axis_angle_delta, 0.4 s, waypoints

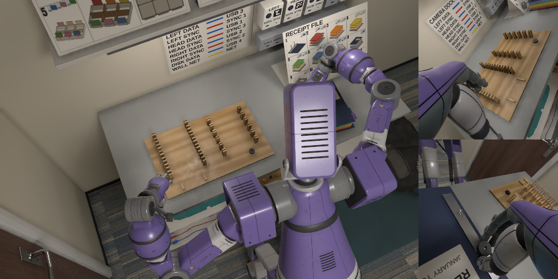R 524 -299 87, 1 0 -100, -46 89 0, 23, tips 14 28 124, 24 65 125, 7 66 125, -10 43 56. L 240 421 255, 0 0 -100, -86 51 0, 96, tips 15 12 123, 21 -106 124, 4 -106 125, -13 -107 122. Base. Camera -198 367 1432, 45 -12 -89, -32 -95 -4

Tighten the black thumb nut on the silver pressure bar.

right position: -0.1 0.1 -0.1; rotation: -0.01 0.00 1.00 51.8; gripper: 2.5; thumb: 0.0 -0.2 0.0; index: 0.0 0.1 0.0; middle: 0.0 0.1 0.0; ring: 0.0 -0.2 0.4
left position: 0.0 0.0 0.0
base: 0.0 0.0 0.0
